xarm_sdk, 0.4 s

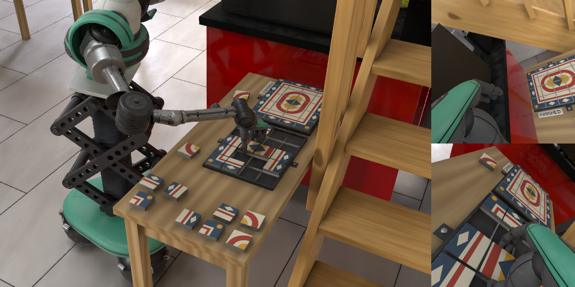R 533 -196 25, 2 -1 -100, 32 95 0, 53, tips 16 12 125, 24 80 126, 7 80 126, -10 43 56, -22 42 51. L 478 275 382, 0 0 -100, -100 0 0, 96, tips 15 12 123, 21 -106 124, 4 -106 125, -13 -107 122, -28 -104 102. Camera 625 -1619 1081, -12 79 -60, 99 15 1
right.set_servo_cartesian([533.1, -196.1, 25.3, -179.8, 1.1, 161.1])
right.set_gripper_position(468)
right.move_thumb(15.8, 12.0, 124.7)
right.move_index(24.1, 79.9, 125.5)
right.move_middle(6.7, 79.8, 125.9)
right.move_ring(-9.8, 43.1, 56.1)
right.move_little(-22.2, 42.1, 51.2)
left.set_servo_cartesian([478.2, 275.3, 382.4, 179.9, -0.1, -90.0])
left.set_gripper_position(850)
left.move_thumb(15.1, 12.0, 123.1)
left.move_index(21.1, -105.7, 124.2)
left.move_middle(4.0, -106.2, 125.3)
left.move_ring(-12.5, -106.9, 121.5)
left.move_little(-28.1, -104.4, 102.2)

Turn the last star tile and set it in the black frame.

right.set_servo_cartesian([532.6, -196.3, 41.5, -179.8, 1.1, 161.2])
right.set_gripper_position(553)
right.move_thumb(15.8, 6.0, 124.6)
right.move_index(24.0, 86.3, 125.5)
right.move_middle(6.7, 85.9, 125.8)
right.move_ring(-9.8, 42.1, 57.1)
right.move_little(-22.2, 41.0, 52.2)
left.set_servo_cartesian([478.3, 275.3, 382.2, 179.9, -0.1, -90.0])
